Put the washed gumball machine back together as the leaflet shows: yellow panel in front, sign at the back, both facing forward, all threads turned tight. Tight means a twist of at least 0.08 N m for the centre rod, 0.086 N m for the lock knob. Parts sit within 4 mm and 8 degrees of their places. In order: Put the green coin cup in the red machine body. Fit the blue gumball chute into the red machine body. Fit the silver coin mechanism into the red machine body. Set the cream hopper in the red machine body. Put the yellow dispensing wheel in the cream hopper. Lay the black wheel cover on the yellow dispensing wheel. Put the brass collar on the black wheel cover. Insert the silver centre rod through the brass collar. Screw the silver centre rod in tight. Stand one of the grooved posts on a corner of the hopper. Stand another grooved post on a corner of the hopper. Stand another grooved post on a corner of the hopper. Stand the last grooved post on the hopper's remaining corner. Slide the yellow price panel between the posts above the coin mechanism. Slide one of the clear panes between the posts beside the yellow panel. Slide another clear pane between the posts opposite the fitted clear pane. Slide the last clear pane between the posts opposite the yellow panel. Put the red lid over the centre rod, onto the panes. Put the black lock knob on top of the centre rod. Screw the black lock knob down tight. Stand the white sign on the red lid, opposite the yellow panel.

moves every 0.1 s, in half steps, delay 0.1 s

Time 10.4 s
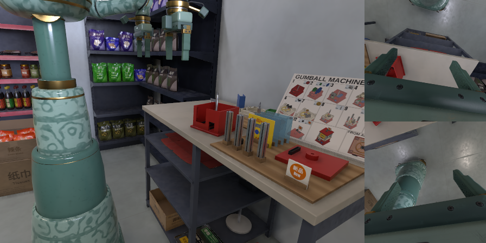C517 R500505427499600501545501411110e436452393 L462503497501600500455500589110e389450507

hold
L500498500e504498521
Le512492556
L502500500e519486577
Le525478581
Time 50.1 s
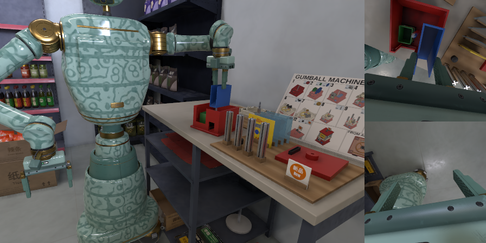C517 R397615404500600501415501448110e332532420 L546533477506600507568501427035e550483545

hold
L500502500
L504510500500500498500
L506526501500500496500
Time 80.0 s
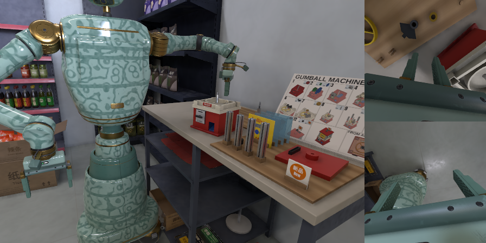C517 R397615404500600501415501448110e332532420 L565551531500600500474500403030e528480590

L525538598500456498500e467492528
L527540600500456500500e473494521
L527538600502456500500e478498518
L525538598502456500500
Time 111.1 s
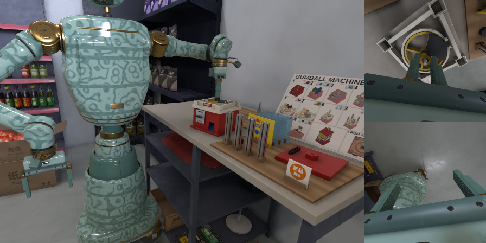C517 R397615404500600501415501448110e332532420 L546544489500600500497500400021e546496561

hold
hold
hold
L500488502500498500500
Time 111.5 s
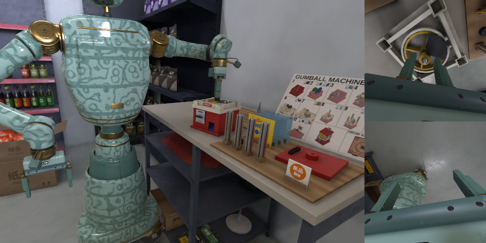C517 R397615404500600501415501448110e332532420 L546545489500600500497500400036e546496561

L502470502500494500500
L517460506500478500500
L545464515500458500500
L570480524500444500500
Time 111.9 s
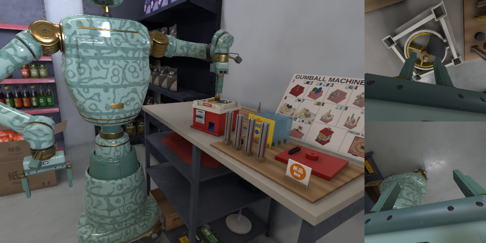C517 R397615404500600501415501448110e332532420 L549539490500600500508500400036e546495561

L585500530500434500500
L593514533500430500500
L595518533500430500500
L595518533500430498500
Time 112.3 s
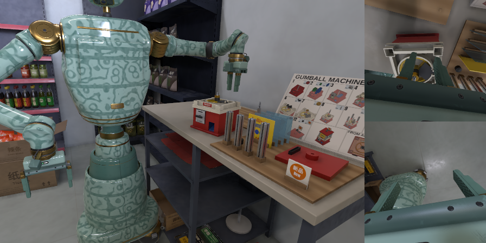C517 R397615404500600501415501448110e332532420 L567539496499600500554501416036e545492564

L593518533500430498500
L593520533500428498500
L595520531502430498500
L587518528502434498500
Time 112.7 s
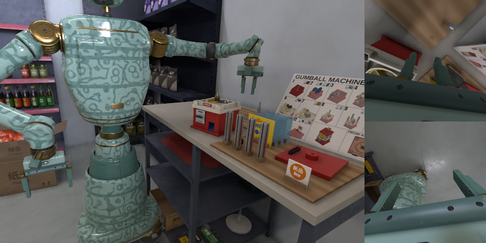C517 R397615404500600501415501448110e332532420 L587543503499600500589501454036e546493563

L577516527500442498500
L564512521500452498500
L547510515500466498500
L527506509500480496500
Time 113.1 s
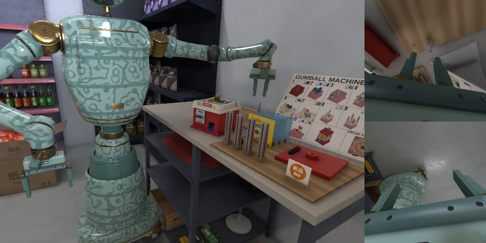C517 R397615404500600501415501448110e332532420 L602546508498600500600502492036e548497556

hold
L502498502500498498500
L500498500
hold
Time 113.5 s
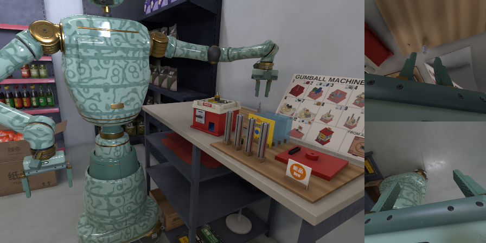C517 R397615404500600501415501448110e332532420 L605547509500600500600500498036e548498554

L498510500502500500497
L496526502502498500500
L496546504
L498560504
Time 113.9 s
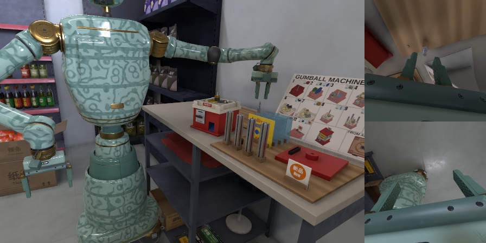C517 R397615404500600501415501448110e332532420 L604550509499600501600501499033e548499554

L500564502
L500560500
L498548500
L498534502
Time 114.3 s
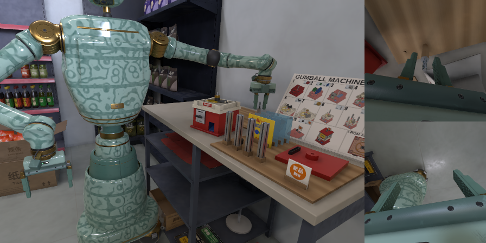C517 R397615404500600501415501448110e332532420 L604564509499600501600501498033e547503553

L498520500
L500508500
hold
hold
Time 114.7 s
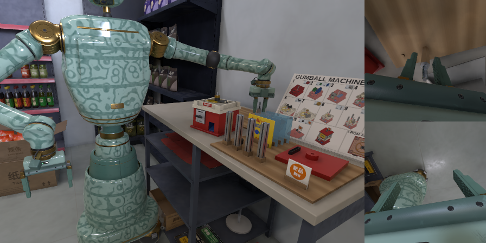C517 R397615404500600501415501448110e332532420 L604567509500600501600501498033e547505553

hold
L500500500500498500467
hold
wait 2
L498488502
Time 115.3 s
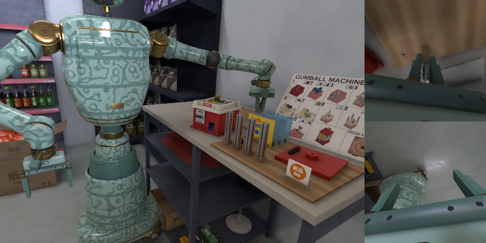C517 R397615404500600501415501448110e332532420 L604567509499600501600501499015e547505553

L498468502
L496444500500494498500
L490424497498480498500
L475416491498466500500
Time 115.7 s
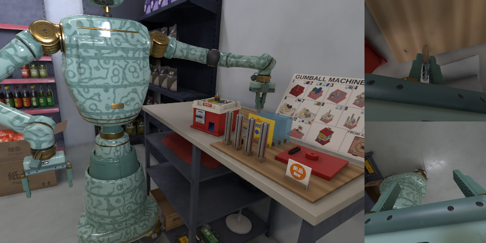C517 R397615404500600501415501448110e332532420 L603559509501600501600499503015e547502554

L452416482496456500500
L431424474496450500500
L417436470496448502500
L409446469496448504500
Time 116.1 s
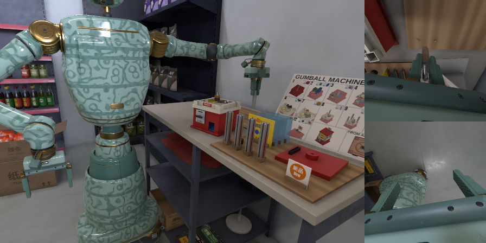C517 R397615404500600501415501448110e332532420 L592543505502600498594498535015e546494561

L407450467496448504500
L405448467498446504500
L405448467499446506500
L405452467501446506500
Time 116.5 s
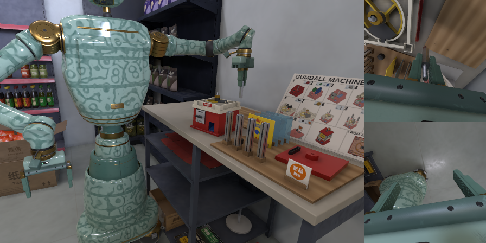C517 R397615404500600501415501448110e332532420 L573532498502600497573500568015e544490566

L405454467501448506500
L411458470504452504500
L421466473504458504500
L436484479502466502500
